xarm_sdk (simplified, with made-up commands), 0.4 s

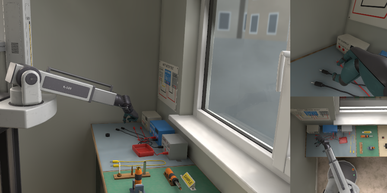R 459 565 71, -36 32 -87, 67 75 0, 11, tips 15 26 122, 15 69 123, 6 36 87, -8 32 78, -18 32 70. Base. Camera 767 -1365 678, -10 97 -22, 99 11 4
arm.set_servo_cartesian([459.2, 565.4, 71.2, 180.0, -29.1, 138.2])
arm.set_gripper_position(102)
arm.move_thumb(14.6, 26.3, 122.3)
arm.move_index(14.9, 69.0, 123.0)
arm.move_middle(6.3, 36.0, 86.6)
arm.move_ring(-8.5, 31.7, 78.1)
arm.move_little(-18.1, 32.2, 70.2)
base.move(0.0, 0.0, 0.0)

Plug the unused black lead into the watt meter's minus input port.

arm.set_servo_cartesian([452.9, 572.6, 54.9, 179.6, -29.4, 140.6])
arm.set_gripper_position(103)
arm.move_thumb(14.4, 26.4, 122.3)
arm.move_index(14.9, 69.1, 122.9)
arm.move_middle(6.3, 35.8, 86.2)
arm.move_ring(-8.5, 31.6, 77.6)
arm.move_little(-17.7, 32.3, 70.2)
